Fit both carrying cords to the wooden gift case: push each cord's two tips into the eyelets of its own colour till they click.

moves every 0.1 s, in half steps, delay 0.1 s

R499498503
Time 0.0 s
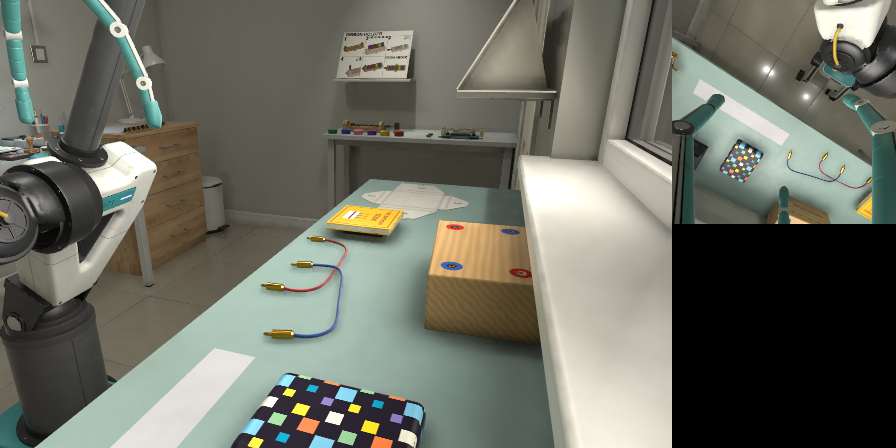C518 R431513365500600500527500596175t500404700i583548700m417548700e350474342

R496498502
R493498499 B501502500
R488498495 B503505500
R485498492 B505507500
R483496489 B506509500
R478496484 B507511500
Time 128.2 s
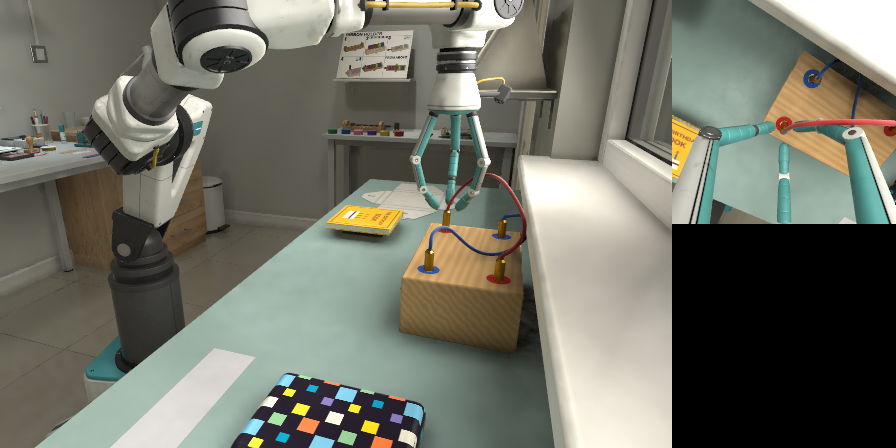C518 R547553434501600500466500406029t500480700i518510699m482510699e466486392

hold
R498498501500500500500
hold
Rt500505500i496498500m504498500
hold
Rt500505500i496498500m504498500
Rt500505500i496498500m504497500
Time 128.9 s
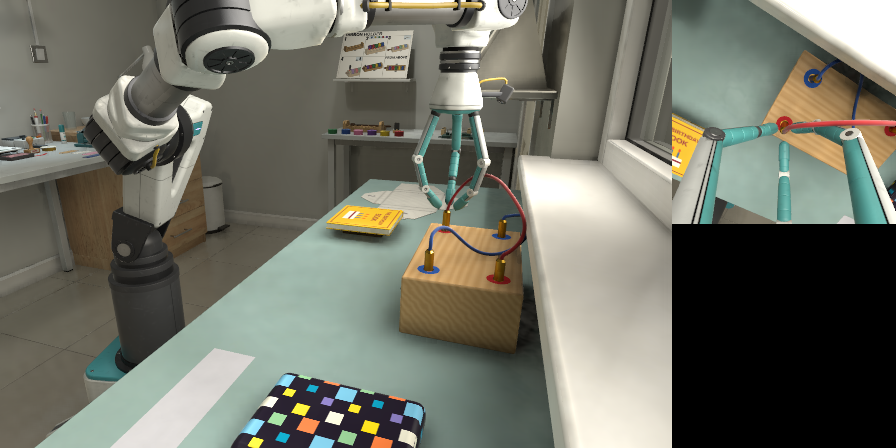C518 R547553433500600500466500406019t500485700i514508699m486508699e467486393

Rt500505500i496498500m504497500
Rt500505500i496497500m504497500
Rt500505500i496497500m504498500
Rt500505500i496497500m504498500
Rt500505500i496498500m504498500
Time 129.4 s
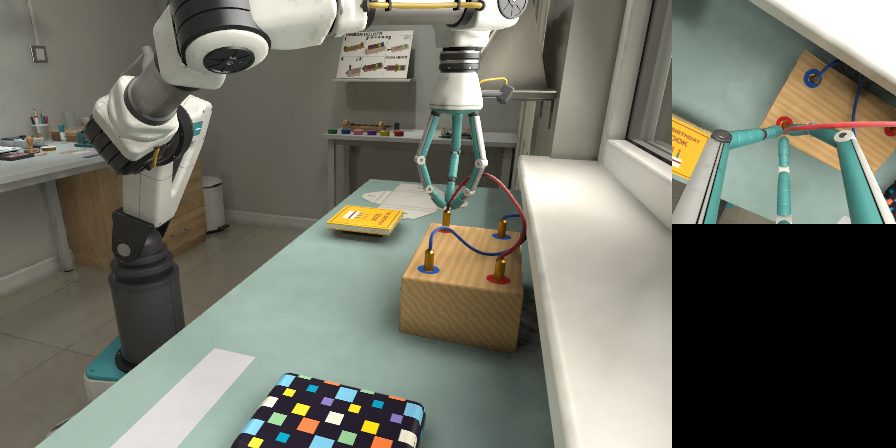C518 R547553433500600500466500406006t500492700i509505700m492505699e467486393

Rt500506500i495497500m504498500
Rt500507499m504498500
Rt500508499i494496499m505497500
R500498504t500503498i498498498m506496499
R501500506t500503498m507495499
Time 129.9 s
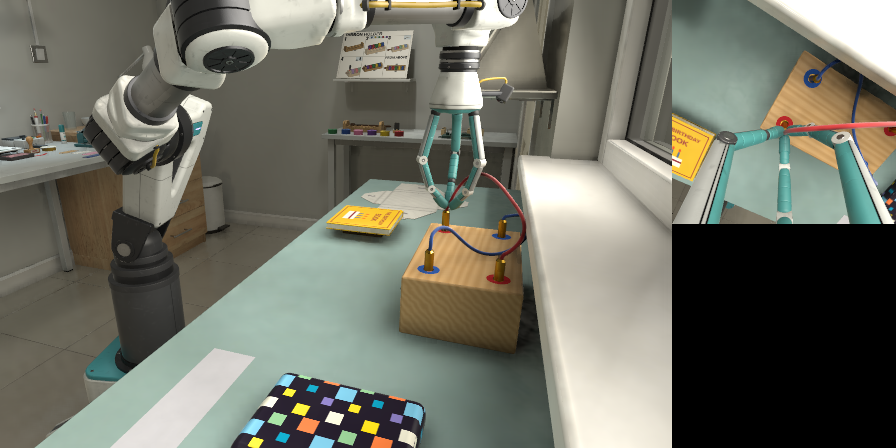C518 R547552434500600500466500406002t500494701i508506701m495504701e467486393

R501502506t500510496i490493496m509494496
R497506504t500520493i478487491m519488490
R496510500t500528488i468481484m529482483
R495518498t500529487i466480482m532481481
R495524498t500529486
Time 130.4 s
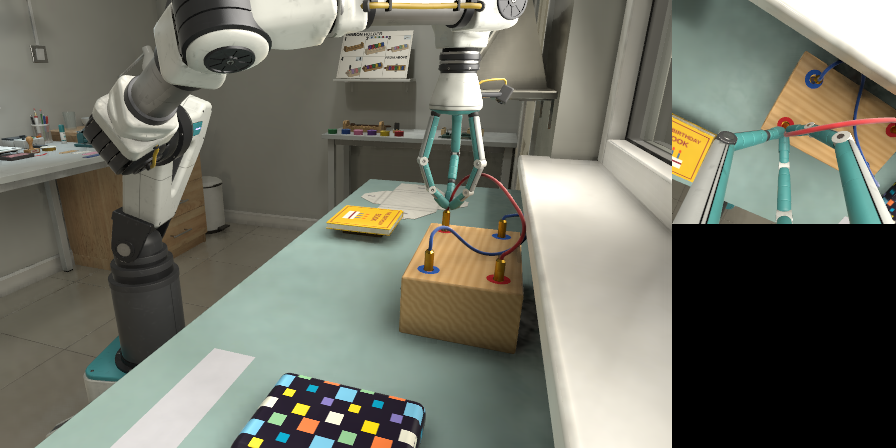C518 R547553434500600500466500406000t500496700i507505700m496502700e467487393

R495528496
R495528494
hold
R496516497t500528487
R498510501
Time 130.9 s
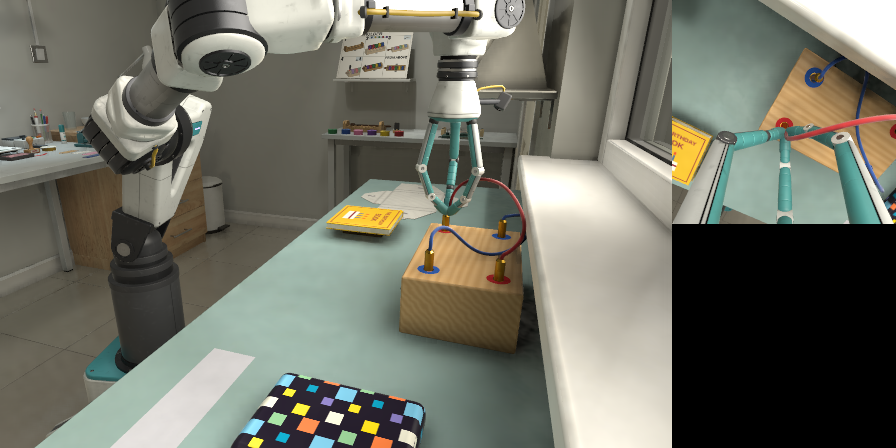C518 R547555433501600500466501406000t500497700i505505699m498503699e467488392

R498508501
hold
hold
R497502499t500525489i472482485m526483485
R497496499t500520492i478485490m520486490
R498494501t500516494i482488492m516489492
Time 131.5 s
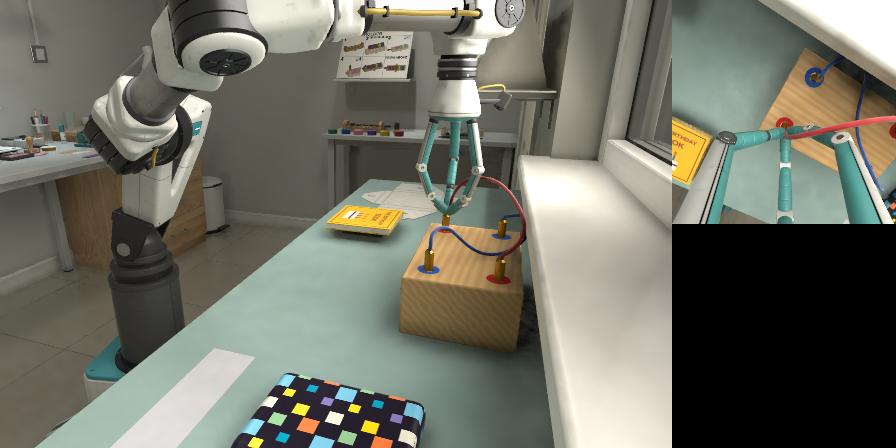C518 R547555433500600500466500406000t500497700i505505699m498503699e467487392

R496494502t500514495i485490494m513490494
R496496502t500513496i488491495m511492495
Rt500511496i489492495m509493496
Rt500511496i490492496m508493496
Rt500510496i491493496m507494496
Rt500509497i492493497m507494497
Rm507494497
